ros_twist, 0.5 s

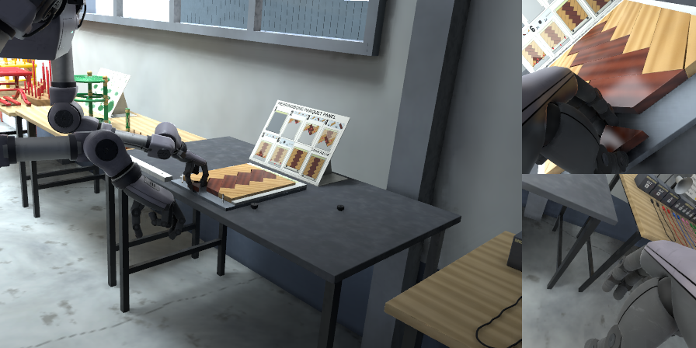R 292 -331 145, 0 0 -100, 100 0 0, 56, tips 15 11 124, 24 82 125, 5 82 125, -11 40 66, -27 38 59. L 449 307 31, 6 3 -100, -89 -45 -7, 28, tips 15 -25 124, 22 -68 126, 5 -67 125, -12 -43 56, -28 -41 51. Base. Camera 266 -1337 613, 23 92 -30, 97 -22 7

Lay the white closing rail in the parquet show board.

right_twist: {linear: {x: 0.000, y: 0.000, z: 0.000}, angular: {x: 0.00, y: 0.00, z: 0.00}}
right_gripper: {position: 0.056}
right_thumb: {thumb_x: 0.000, thumb_y: 0.000, thumb_z: 0.000}
right_index: {index_x: 0.000, index_y: 0.000, index_z: 0.000}
right_middle: {middle_x: 0.000, middle_y: 0.000, middle_z: 0.000}
right_ring: {ring_x: 0.000, ring_y: 0.000, ring_z: 0.000}
right_little: {little_x: 0.000, little_y: 0.000, little_z: 0.000}
left_twist: {linear: {x: 0.000, y: 0.000, z: 0.000}, angular: {x: 0.01, y: -0.02, z: 0.00}}
left_gripper: {position: 0.035}
left_thumb: {thumb_x: 0.000, thumb_y: 0.006, thumb_z: 0.000}
left_index: {index_x: 0.000, index_y: -0.009, index_z: 0.000}
left_middle: {middle_x: 0.000, middle_y: -0.008, middle_z: 0.000}
left_ring: {ring_x: 0.000, ring_y: 0.002, ring_z: 0.010}
left_little: {little_x: 0.000, little_y: 0.002, little_z: 0.008}
cmd_vel: {linear: {x: 0.000, y: 0.000}, angular: {z: 0.000}}
